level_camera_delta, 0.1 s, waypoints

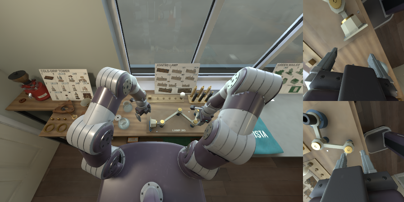R 339 670 306, 0 100 0, -18 0 -98, 44. L -54 688 361, 6 100 -4, -69 1 -73, 94. Base. Head 0 54. Camera 823, 0 81 58, 100 0 0

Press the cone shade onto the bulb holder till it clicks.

R500501500499499500500 L453501512498471500500 B500500500 E499497
